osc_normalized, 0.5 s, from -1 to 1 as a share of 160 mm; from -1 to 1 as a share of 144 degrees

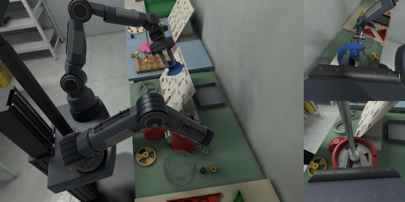R 531 -88 159, -11 76 -64, 99 14 0, 29. L 534 85 432, 16 -75 -64, -98 -21 0, 27. Base. Camera 299 -638 1050, 11 65 -75, 96 -27 -10

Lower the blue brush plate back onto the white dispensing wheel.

[0.012, -0.081, 0.084, 0.000, 0.000, 0.000, 0.13, -0.008, -0.435, -0.018, 0.000, 0.000, 0.000, 1.00, 0.000, 0.000, 0.000]
